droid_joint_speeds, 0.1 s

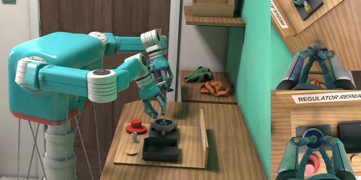R joints 90 35 -71 110 65 -88 -142, 465 -31 934, 45 8 -89, -48 -82 -31, 32, tips 0 -23 123, 22 0 123, 0 22 123, -22 0 123. L joints 70 58 -44 130 -105 98 -69, 425 187 974, 39 -9 -92, -81 -52 -29, 7, tips 0 10 123, 10 0 123, 0 -11 123, -10 0 123. Torso joints 375. Base. Camera 917 -1577 1560, -32 89 -32, 94 34 2

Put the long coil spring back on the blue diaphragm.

[-0.19, 0.54, 0.05, 0.81, 0.09, 0.03, -0.07, 0.60, 0.000, 0.000, 0.000, 0.000, 0.000, 0.000, 0.000, 0.000, 0.000, 0.000, 0.000, 0.000, -0.02, 0.02, 0.01, 0.00, 0.00, -0.01, -0.01, 1.00, 0.000, 0.000, 0.000, 0.000, 0.000, 0.000, 0.000, 0.000, 0.000, 0.000, 0.000, 0.000, 0.000, 0.000, 0.000, 0.00]
